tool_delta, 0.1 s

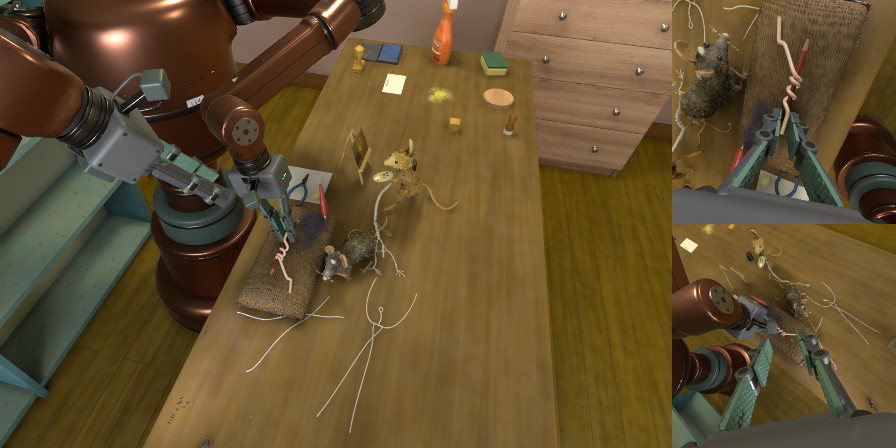R -175 437 455, 47 82 34, 58 0 -82, 40. L -97 700 587, 24 97 -6, -94 25 25, 11. Camera 764, 1 75 66, 100 -1 0

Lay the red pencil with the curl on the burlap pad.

R500500500 L500500492500500500517
